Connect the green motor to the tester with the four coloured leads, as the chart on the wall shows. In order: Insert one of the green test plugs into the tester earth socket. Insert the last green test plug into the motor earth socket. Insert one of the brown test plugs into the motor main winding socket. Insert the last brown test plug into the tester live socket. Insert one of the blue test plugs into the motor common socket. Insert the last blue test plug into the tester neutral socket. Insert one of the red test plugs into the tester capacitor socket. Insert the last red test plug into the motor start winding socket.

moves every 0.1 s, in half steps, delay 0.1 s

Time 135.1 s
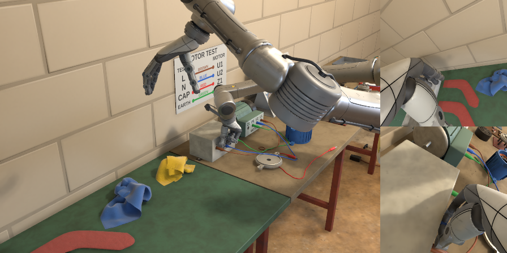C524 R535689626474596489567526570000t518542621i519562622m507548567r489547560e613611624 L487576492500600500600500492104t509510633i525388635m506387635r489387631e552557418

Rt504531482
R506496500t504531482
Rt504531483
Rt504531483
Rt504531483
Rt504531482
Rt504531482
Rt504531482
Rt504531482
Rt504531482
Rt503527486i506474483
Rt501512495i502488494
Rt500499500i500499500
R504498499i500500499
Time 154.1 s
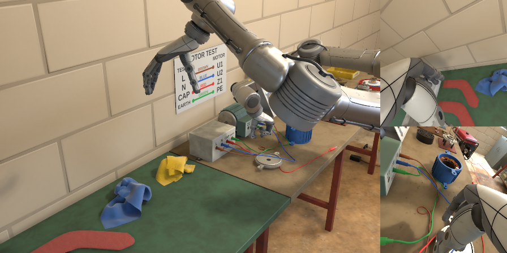C524 R575679628487599509593509536010t517531622i519569624m507547579r489543571e627593642 L487576492500600500600500492104t509510633i525388635m506387635r489387631e552557418

R608502507498556493500
R608504507497556495500
R607504506497554495500
R608502507497554495500
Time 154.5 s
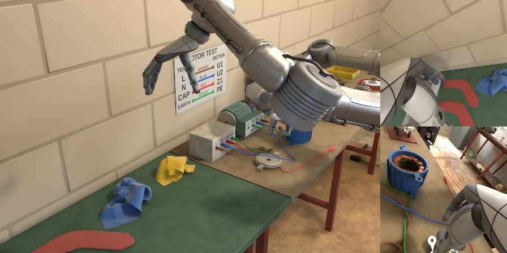C524 R597680629494599512600506497010t517532622i519569624m507547580r489543571e642595652 L487576492500600500600500492104t509510633i525388635m506387635r489387631e552557418

R607502506497556495500
R608504507497556495500
R608508507497556495500
R608516507497554495500
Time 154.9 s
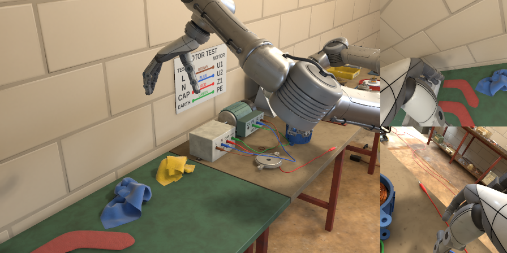C524 R619680630502599512591503459010t517532622i519569624m507547580r489543571e663596661 L487576492500600500600500492104t509510633i525388635m506387635r489387631e552557418

R604528508497552495500e602500515
R594540507499544498500e585500508
R582548505499536498500
R560542503498524499500
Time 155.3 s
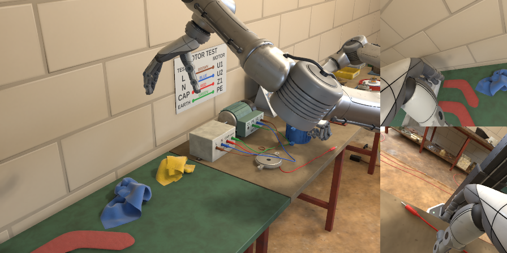C524 R641686631508599509570501429010t517532622i519569624m507547580r489543571e685595664 L488576492500600500600500492104t509510633i525388635m506387635r489387631e552557418

R537532501498514499500
R519516499500508500500
hold
hold
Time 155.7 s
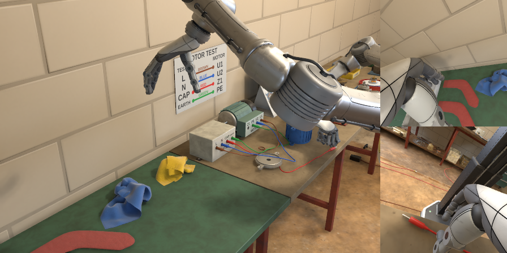C524 R650693631510599507560500420010t517532622i519569624m507547580r489543571e693597664 L488576492500600500600500492104t509510633i525388635m506387635r489387631e552557419

hold
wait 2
R500500500
R498500499
hold
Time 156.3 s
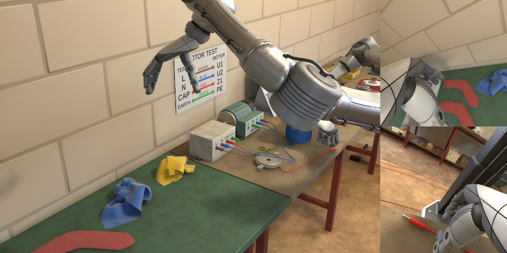C524 R649693631510599507560500420010t517532622i519569624m507547580r489543571e693597664 L488576492500600500600500492104t509510633i525388635m506387635r489387631e552557419

R501498498
hold
hold
R512504508
R524510517
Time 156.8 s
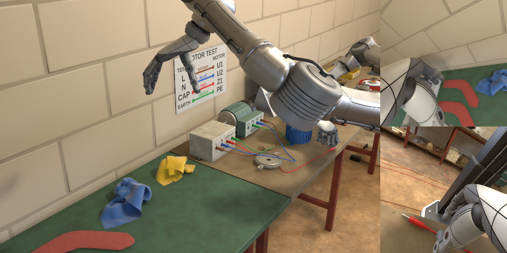C524 R649693631510599507560500420010t517532622i519569624m507547580r489543571e693597664 L487576492500600500600500492104t509510633i525388635m506387635r489387631e552557419

R538516528
R544520534
R534526525
R519530512
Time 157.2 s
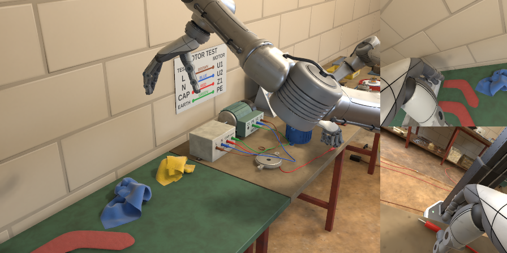C524 R657698638510599507560500420010t517532622i519569624m507547580r489543571e698597664 L488576492500600500600500492104t509510633i525388635m506387635r489387631e552557419

R508528502500498500500
R502522501
R501510498
hold
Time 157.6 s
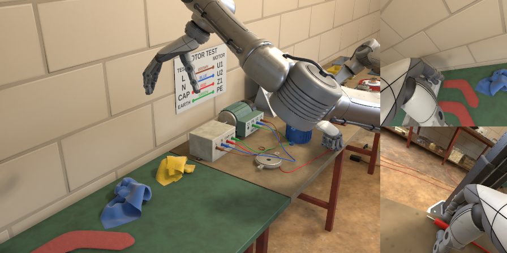C524 R658703639510599507561500421009t517532622i519569623m507547580r489543571e698600664 L487576492500600500600500492104t509510633i525388635m506387635r489387631e552557419

R502500499i499500500
Rt500501500i499499500
Rt501504501i500496501
hold
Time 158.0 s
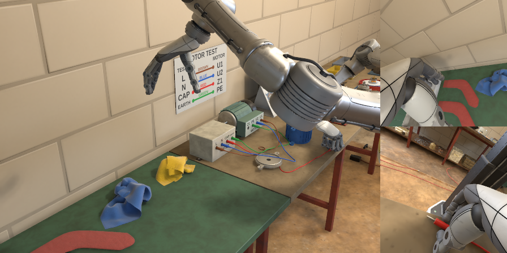C524 R658703638510599507561500421008t517533622i518568623m507547580r489543571e698600664 L488576492500600500600500492104t509510633i525388635m506387635r489387631e552557419

Rt501505500i501496500
Rt501506500i501495500
Rt501506500i500495500
Rt500501500i499500500
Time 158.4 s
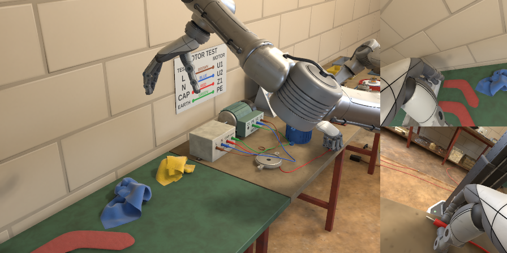C524 R658703638510599507561500421000t518539623i519564624m507547580r489543571e698600664 L487576492500600500600500492104t509510633i525388635m506387635r489387631e552557419

Rt501513494i502488493m500500498r500500499
Rt503525487i505476485m500500496r500500497
Rt504533481i507470478
Rt504532482m500500497r500500497
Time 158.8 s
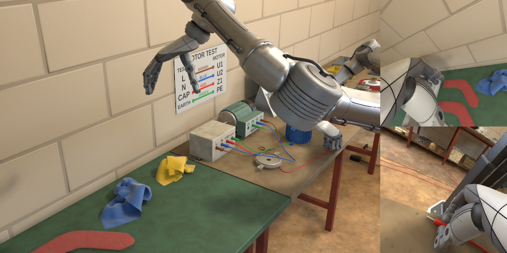C524 R658703638510599507561500421000t518541621i519562623m507547578r489544570e698600664 L487576492500600500600500492104t509510633i525388635m506387635r489387631e552557419

Rt504532483i507470479m500500497r500500497
Rt504531483i507470478m500500497r500500497
Rt504531483m500500497r500500497
Rt503531483m500500497r500501497
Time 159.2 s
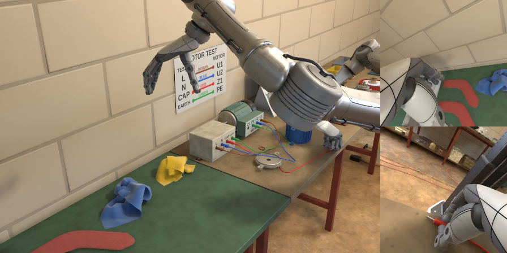C524 R658703638510599507561500421000t518542621i519562623m507547573r489544565e698600664 L487576492500600500600500492104t509510633i525388635m506387635r489387631e552557419

R501498498t503531482m500500497r500501497
R501486498t503531482m500500497
R501470498t503531483m500501497r500501498
R494446498500494500500t503531483
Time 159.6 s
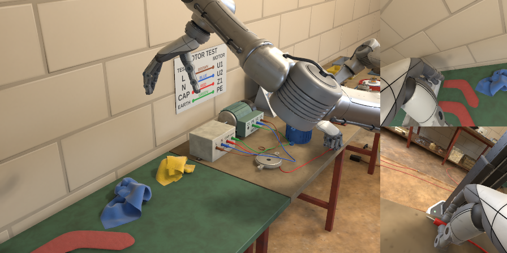C524 R658701638510599507561500421000t518542621i519562623m507547569r489545562e698600664 L487576493500600500600500492104t509510633i525388635m506387635r489387631e552557419

R482426497500484500500t503531483m500501499r500501499
R464418496500470500500t503531483r500501499
R447424497500458500500t503531483
R432446499501450498500t503531483
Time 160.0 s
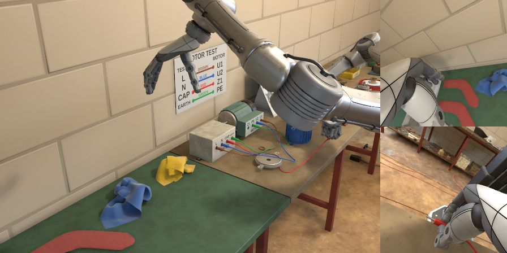C524 R652686638508599509573500431000t518542621i519562623m507548568r489546560e697593664 L488576492500600500600500492104t509510633i525388635m506387635r489387631e552557419

R423468500501446498500t503531483e404498499
R420482502501444498500t503531483
R420488504500444500500t503531483
R422490504502446501500t503531483
